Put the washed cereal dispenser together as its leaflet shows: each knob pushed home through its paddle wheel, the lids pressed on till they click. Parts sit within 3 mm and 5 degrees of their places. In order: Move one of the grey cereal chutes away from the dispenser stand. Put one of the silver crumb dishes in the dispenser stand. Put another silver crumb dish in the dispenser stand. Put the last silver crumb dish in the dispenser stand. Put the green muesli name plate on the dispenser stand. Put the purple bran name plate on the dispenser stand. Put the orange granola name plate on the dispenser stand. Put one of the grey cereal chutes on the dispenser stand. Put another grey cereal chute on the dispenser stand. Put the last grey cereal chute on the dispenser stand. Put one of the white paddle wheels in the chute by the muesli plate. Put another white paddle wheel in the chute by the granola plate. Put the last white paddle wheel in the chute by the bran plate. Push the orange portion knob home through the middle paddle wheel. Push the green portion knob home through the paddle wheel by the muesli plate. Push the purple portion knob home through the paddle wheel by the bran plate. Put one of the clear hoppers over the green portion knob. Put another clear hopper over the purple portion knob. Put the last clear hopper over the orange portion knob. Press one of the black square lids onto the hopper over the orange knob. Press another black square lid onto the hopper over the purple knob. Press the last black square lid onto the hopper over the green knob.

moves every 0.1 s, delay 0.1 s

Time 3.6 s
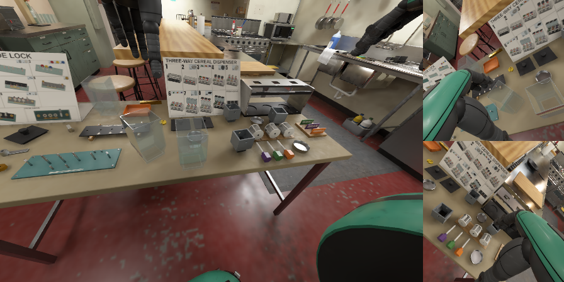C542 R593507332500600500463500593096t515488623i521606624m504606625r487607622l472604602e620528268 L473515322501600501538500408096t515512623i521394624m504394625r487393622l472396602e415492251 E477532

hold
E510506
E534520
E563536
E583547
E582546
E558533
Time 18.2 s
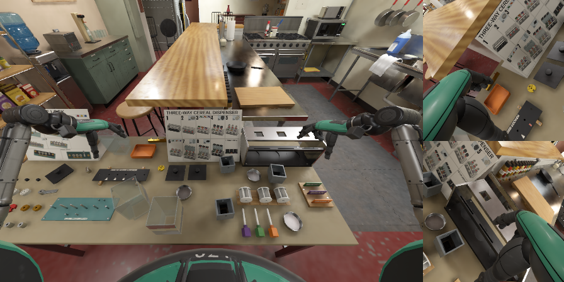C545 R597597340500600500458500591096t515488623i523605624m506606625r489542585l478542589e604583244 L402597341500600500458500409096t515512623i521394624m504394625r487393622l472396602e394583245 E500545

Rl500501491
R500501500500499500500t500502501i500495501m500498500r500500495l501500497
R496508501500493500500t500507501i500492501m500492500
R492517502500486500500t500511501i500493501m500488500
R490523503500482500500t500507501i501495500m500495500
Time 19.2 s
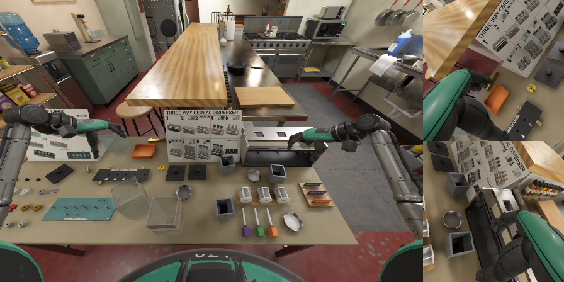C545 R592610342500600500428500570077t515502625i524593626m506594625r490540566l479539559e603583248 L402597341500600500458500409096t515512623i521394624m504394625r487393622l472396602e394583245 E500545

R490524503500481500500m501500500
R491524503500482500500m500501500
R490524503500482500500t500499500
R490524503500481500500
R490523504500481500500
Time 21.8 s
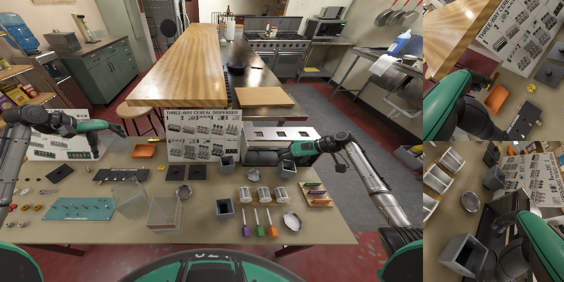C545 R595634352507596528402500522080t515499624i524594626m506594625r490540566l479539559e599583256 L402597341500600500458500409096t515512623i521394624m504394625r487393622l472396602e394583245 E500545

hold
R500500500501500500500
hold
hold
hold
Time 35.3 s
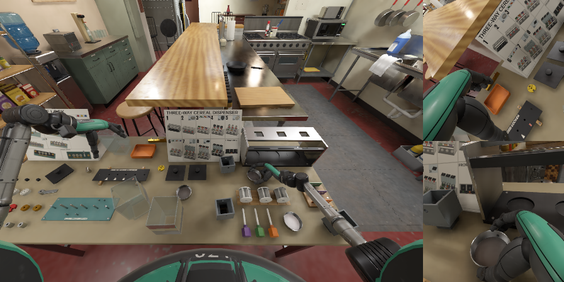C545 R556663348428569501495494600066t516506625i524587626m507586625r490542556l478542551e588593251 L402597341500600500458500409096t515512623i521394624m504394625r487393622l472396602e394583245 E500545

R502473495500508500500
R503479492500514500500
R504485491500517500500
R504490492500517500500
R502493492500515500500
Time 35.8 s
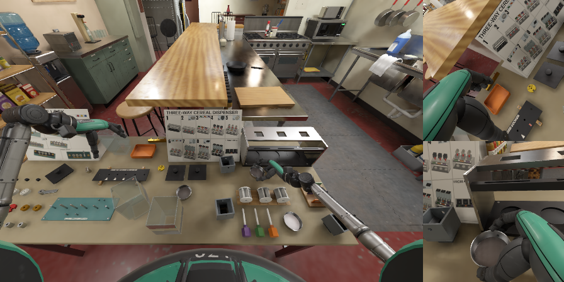C545 R558652346430570513513494599066t516506625i524587626m507586625r490542556l478542551e599588239 L402597341501600500458500409096t515512623i521394624m504394625r487393622l472396602e394583245 E500545

R501493493501514500500e507495484
R498491493501514501500e482516470
R499490493501517501500e457533459
R504492492500519500500e441536458
R507493493500520499500e434530466
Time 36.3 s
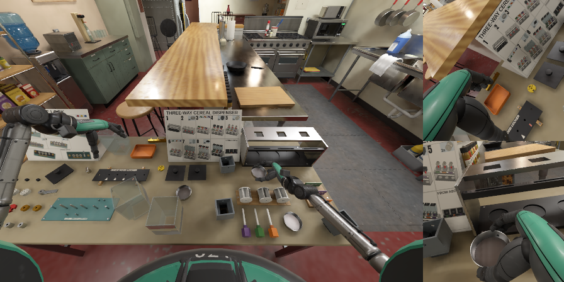C545 R558648343436570532538493592066t516506625i524587626m507586625r490542556l478542551e596591226 L402597341500600500458500409096t515512623i521394624m504394625r487393622l472396602e393583245 E500545

R507496499500521499500e432524479
R506501506500521499500e434519493
R505508518500520500500e438515511
R504512529500520500500e442511528
R502516536500517500500e454506539
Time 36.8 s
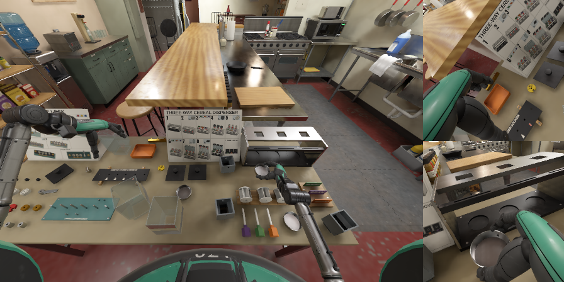C545 R563647345452570552568493573066t516506625i524587626m507586625r490542556l478542551e565603219 L402597341500600500458500409096t515512623i521394624m504394625r487393622l472396602e394583245 E500545

R501517537500513500500e468502542
R499515534500508500500e485499539
R499513529e497498533
R499508519e502498521
hold
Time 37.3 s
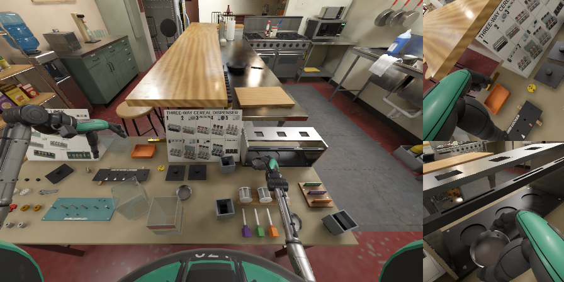C545 R564655362462570561581493558066t516506625i524587626m507586625r490542556l478542551e552604237 L402597341500600500458500409096t515512623i521394624m504394625r487393622l472396602e394583245 E500545

R499500501
hold
hold
R500504505
R500509512499500501500e506498514
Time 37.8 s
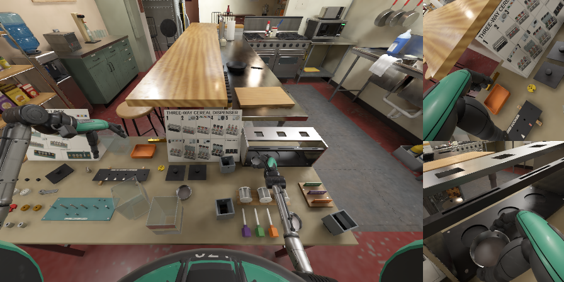C545 R564656365463570561581493558066t516506625i524587626m507586625r490542556l478542551e553604239 L402597341500600500458500409096t515512623i521394624m504394625r487393622l472396602e394583245 E500545

R500511516e507497520
R500511516499500501500e504496521
R500507519e499494524
R500503523e499492527
R500500525500501500500
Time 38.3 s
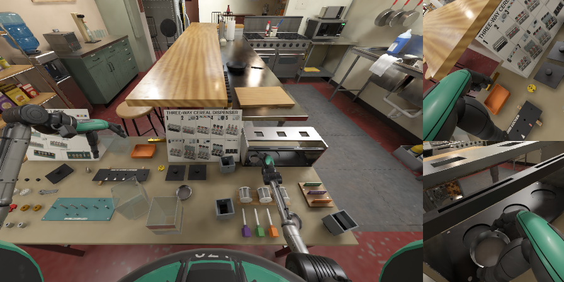C545 R563661372461570560581495558066t516506625i524587626m507586625r490542556l478542551e554602249 L402597341500600500458500409096t515512623i521394624m504394625r487393622l472396602e394583245 E500545

R501500525
R500501522
R501501518e504489523
R500501510
R501500504
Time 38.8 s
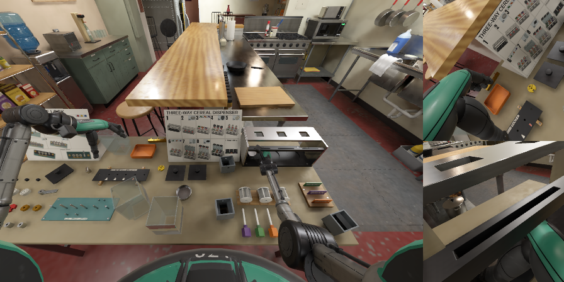C545 R563662384461570560581495558066t516506625i524587626m507586625r490542556l478542551e554597263 L402597341500600500458500409096t515512623i521394624m504394625r487393622l472396602e394583245 E500545

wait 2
Rt500511500i499495500m499495500r500501500
Rt500504500i500498500m500498500
Rt500499500i500501500m500501500r500499500
Rt500499500i500501500r500499500
Rt500499500i500502500m500502500
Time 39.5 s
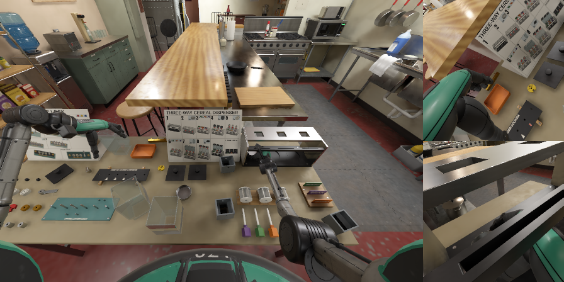C545 R563662385462570560581494558067t516504624i524587625m507586625r490542556l478542551e554596265 L402597341500600500458500409096t515512623i521394624m504394625r487393622l472396602e394583245 E500545

Rt500498500i500503500m500503500
Rt500496500i500505500m500506500
Rt499493500i500506500m499510500r500498503l500499501
Rt499493500m499509500r500499506l501498505
Rm499506500l501499504
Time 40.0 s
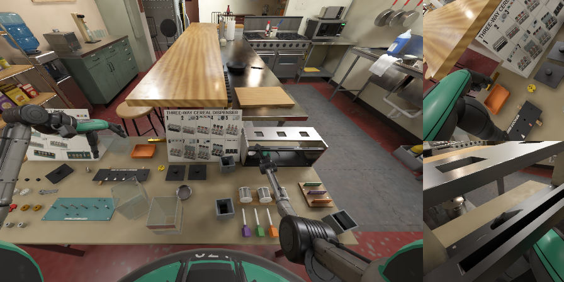C545 R563662385462570560581495558079t516499625i524593626m507593625r490541557l478541551e554596265 L402597341500600500458500409096t515512623i521394624m504394625r487393622l472396602e394583245 E500545

Rt498498500r500500503
Rt499500500r500500505l500499505
Rt499505500i500498500m500497500r500500504l500499504
Rt499510501i500496500m500494500r500501500l501500500
Rt499512502i500495501m500492501r500500497
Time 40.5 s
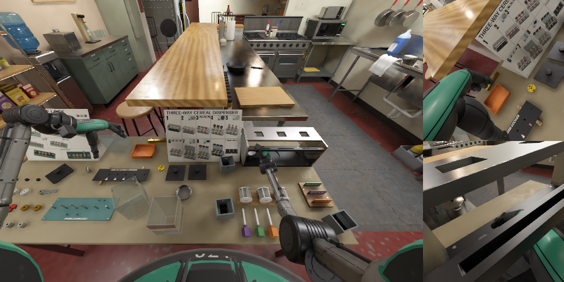C545 R563662385462570560581495558085t516496625i524595626m506598625r490540565l478539559e554596265 L402597341500600500458500409096t515512623i521394624m504394625r487393622l472396602e394583245 E500545

R501500499t499509501r500500497l501501497
R506500492t499503500i499500500m500498500r500500497l501500498
R512499483t499499499i500500499r500500497l500500498
R514497474t499497499l500500498
R512496469t499493499i500504500m500504500r500500504l500500503
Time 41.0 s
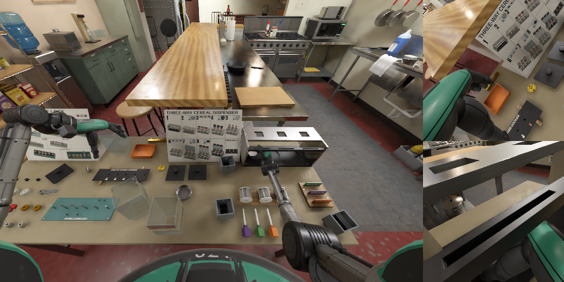C545 R566662382462570560582495558070t516505626i523590626m507591625r490541561l479540555e557598260 L402597341501600500458500409096t515512623i521394624m504394625r487393622l472396602e394583245 E500545

R506494461i500505500r500500505l500499504
R502493454
R495491451501497500500r500500502l500500502
R490488453501495500500
R478482464500490500500e527497458
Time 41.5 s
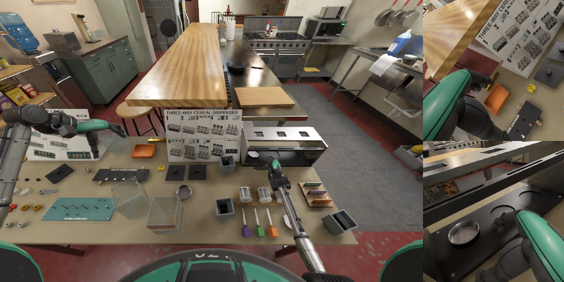C545 R569658361462570560581494558081t515499625i524595626m507595625r490540565l479539559e561604236 L402597341501600500458500409096t515512623i521394624m504394625r487393622l472396602e394583245 E500545

R465477476500484500500e539492473
R458474484500480500500e543489486
R456473486500479500500e540488494
R455473486500479499500e539487501
R455473486500479499500e537486507
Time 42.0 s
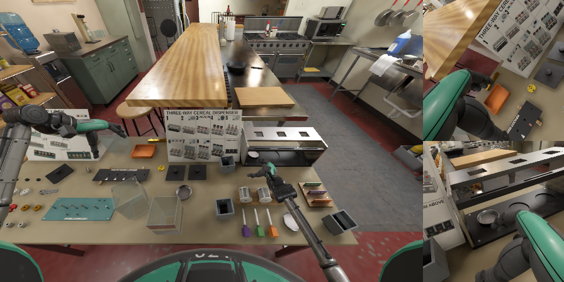C545 R552647348448571548563493577081t515499625i524595626m507595625r490540566l479539559e576601223 L402597341500600500458500409096t515512623i521394624m504394625r487393622l472396602e394583245 E500545

R456472487500479499500
R457473488500479499500
R457475490500479500500
R456477493499479500500
R456479497499479500500
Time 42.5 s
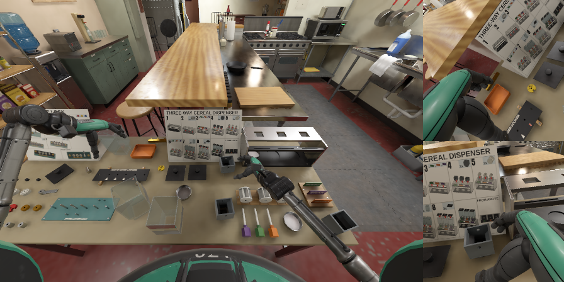C545 R528634340436572527532492594081t515499625i524595626m507595625r490540566l479539559e592594229 L402597341500600500458500409096t515512623i521394624m504394625r487393622l472396602e394583245 E500545

R456482499500480500500
R457486502500480500500
R457490504500480500500
R457496503500479501500
R456503500500480501500
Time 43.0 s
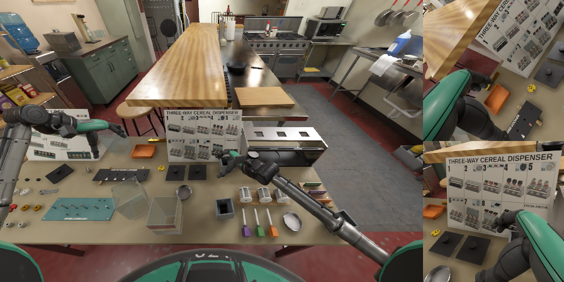C545 R505626338431572503497493600081t515499625i524595626m507595625r490540566l479539559e595590248 L402597341500600500458500409096t515512623i521394624m504394625r487393622l472396602e394583245 E500545

R456513496500480501500
R456522492500481501500
R459530488500482501500
R461535486500483501500
R463538485501484501500
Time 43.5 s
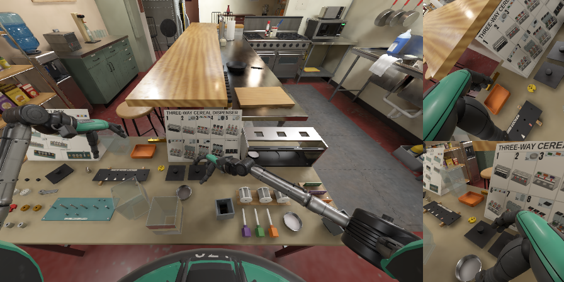C545 R483634333433571478463494593081t515499625i524595626m507595625r490540566l479539559e586588265 L402597341500600500458500409096t515512623i521394624m504394625r487393622l472396602e394583245 E500545

R464538486501485501500
R472537488500488501500
R482534493500493501500
R492524496501497500500
hold
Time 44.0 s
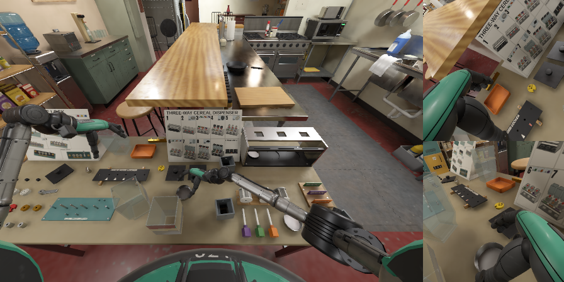C545 R467653326438569462443493582081t515499625i524595626m507595625r490540566l479539559e566593268 L402597341500600500458500409096t515512623i521394624m504394625r487393622l472396602e394583245 E500545

hold
hold
R498501501
R496504501
R496509500
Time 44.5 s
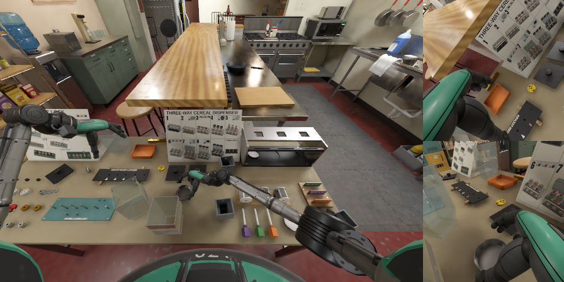C545 R466656325438569462442492581081t515499625i524595626m507595625r490540566l479539559e564593268 L402597341500600500458500409096t515512623i521394624m504394625r487393622l472396602e394583245 E500545

R499515500499500499500
R500518500
R500517500500500500500
R500511499
hold
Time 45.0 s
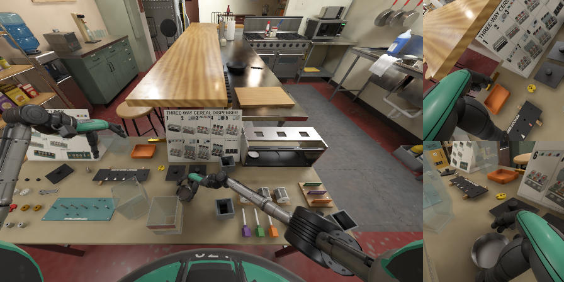C545 R465663325439569462442493581081t515499625i524595626m507595625r490540566l479539559e557594268 L402597341500600500458500409096t515512623i521394624m504394625r487393622l472396602e394583245 E500545

hold
Rt500502500i500498500m500497500
Rt499507500i500492500m500491500
Rt499511500i500489500m500488500
Rt499511500i500489500m500489500
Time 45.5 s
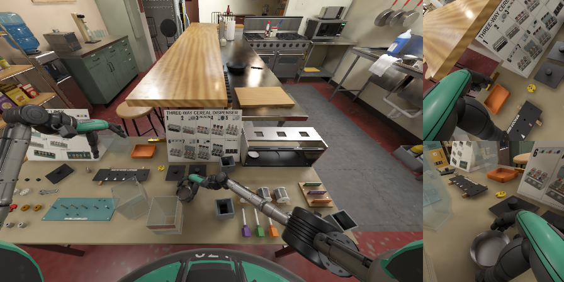C545 R465664325439569462442493581071t516503625i524589626m507589625r490540566l479539559e556594267 L402597341500600500458500409096t515512623i521394624m504394625r487393622l472396602e394583245 E500545

Rt499498500i500501500m500499500
Rt500503500i500499500m499499500
Rt500509500i500497500m499498499r500500498l500500498
Rt500513500i499495500m500495499r500500497l501500497
Rr500500497
Rt500512500i499493500m500493500r500500497l501501497
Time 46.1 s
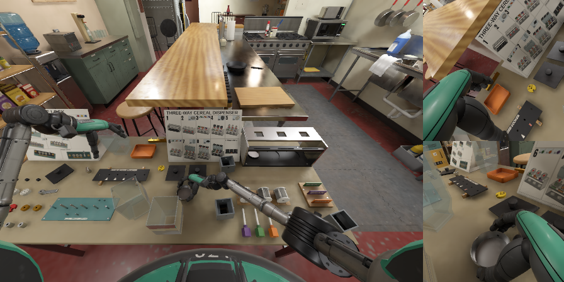C545 R465664325439569462442493581066t516506625i524587625m506586625r490540563l479539557e556594267 L402597341500600500458500409096t515512623i521394624m504394625r487393622l472396602e394583245 E500545

Rr500500497
Rr500500497l500500498
R500500500r500500497l500500498
R500498500
R500489501m500494499r500501498l500501498
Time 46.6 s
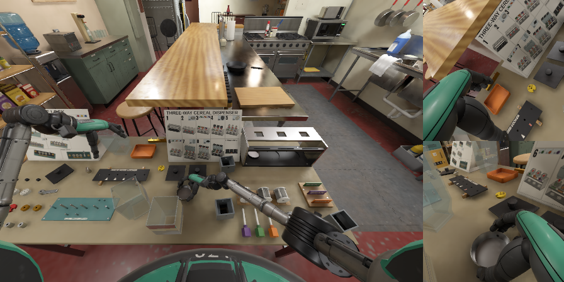C545 R465664325439569462442493581065t516505625i524586626m507585625r490540559l479540553e556594267 L402597341500600500458500409096t515512623i521394624m504394625r487393622l472396602e394583245 E500545

R501478502
R503469505500502500500
R508466509500505500500r499501499l500501499e530491508
R514465517500509500500
R520466524500513499500
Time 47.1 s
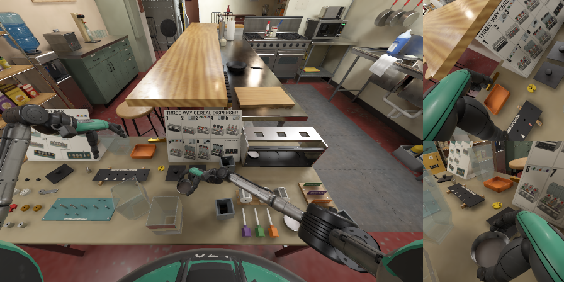C545 R468651328437570465446493584065t515505625i523586626m506585625r490541557l478541551e566592269 L402597341501600500458500409096t515512623i521394624m504394625r487393622l472396602e394583245 E500545

R523466528500515499500r500501499
R524466528501515499500
R526466525501516499500
R529469519500517499500
R534476506500517499500
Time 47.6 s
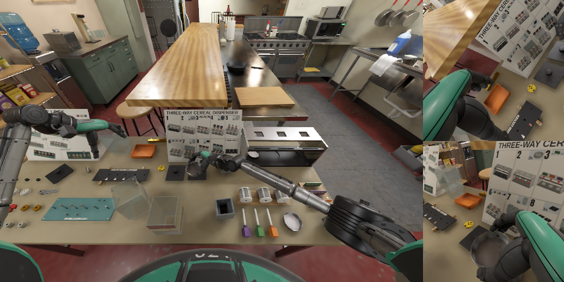C545 R480634342432572484470493595065t515505625i523586626m506585625r490542556l478542551e580586271 L402597341501600500458500409096t515512623i521394624m504394625r487393622l472396602e394583245 E500545

R538483495500517499500
R541492482500517500500
R539497476500515500500
R525501481500509500500
R509501492
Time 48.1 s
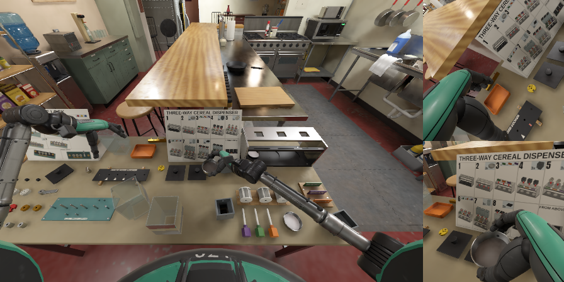C545 R499628338431573504498493600065t515505625i523586626m506585625r490542556l478542551e591591252 L402597341501600500458500409096t515512623i521394624m504394625r487393622l472396602e394583245 E500545

R500501499500501500500
hold
hold
hold
R500499499e501503501 L501503499e495499498
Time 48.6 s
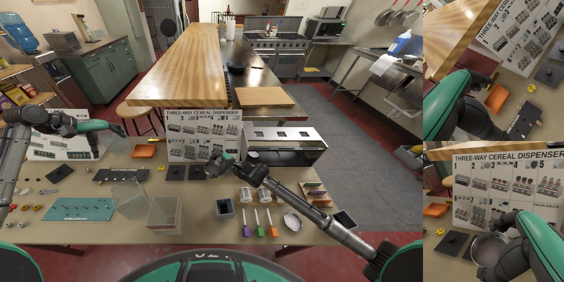C545 R500628337432573505500492600065t515505625i523586626m506585625r490542556l478542551e592591248 L402597341501600500458500409096t515512623i521394624m504394625r487393622l472396602e394583245 E500545

Re502507501 L501508500e491500496
Re502512502 L500513500e489503495
R500500500e503513502 L500514500e489505496
Re503511502 L500511500e490503496
R500500500 L501506500e491499497
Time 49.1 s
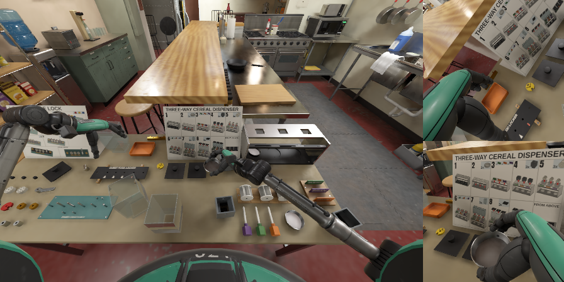C546 R500624336432573505500493600065t515505625i523586626m506585625r490542556l478542551e593590248 L402597341500600500458500409096t515512623i521394624m504394625r487393622l472396602e390578242 E500545

R500498500 Le494496498
hold
hold
hold
hold
B500497500
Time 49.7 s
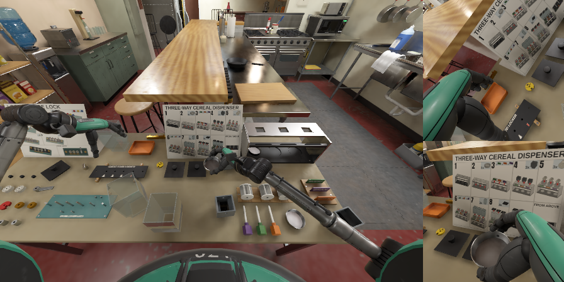C546 R500622336432573505500492600065t515505625i523586626m506585625r490542556l478542551e593590248 L402597341500600500458500409096t515512623i521394624m504394625r487393622l472396602e387576241 E500545

B500488500
B499474499
B499462499
B499454499
L506497499 B499452499
